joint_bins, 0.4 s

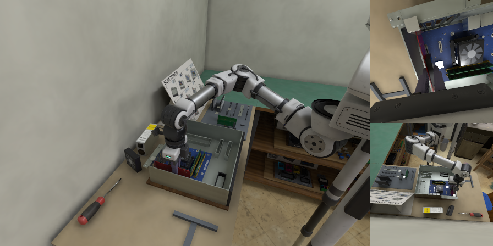R joints 13 106 -91 107 -75 85 71, 597 316 77, 0 0 -100, 38 -93 0, 12. Torso joints 557. Base. Camera 228 666 623, 56 -61 -56, -73 -68 0

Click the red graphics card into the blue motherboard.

128 126 128 124 126 129 113 1 128 128 128 128
